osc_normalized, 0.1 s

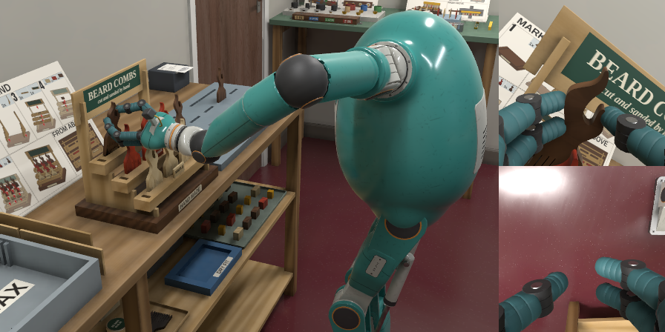R 19 -390 492, 2 -2 -100, 0 100 -2, 21, tips 0 -20 146, 12 18 146, -12 18 146. L 536 472 1095, 99 -7 11, -12 -83 55, 25, tips 0 23 145, 12 -19 146, -12 -19 147. Base. Camera -241 1543 1586, 35 -83 -43, -92 -39 -1

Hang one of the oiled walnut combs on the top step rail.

[0.000, 0.000, 0.000, 0.000, 0.000, 0.000, 0.66, 0.000, 0.000, 0.000, 0.000, 0.000, 0.000, 0.000, 0.000, 0.000, -0.004, 0.001, -0.008, 0.000, 0.015, 0.000, 0.84, 0.000, 0.000, 0.000, 0.000, 0.000, 0.000, 0.000, 0.000, 0.000, 0.000, 0.000, 0.000]
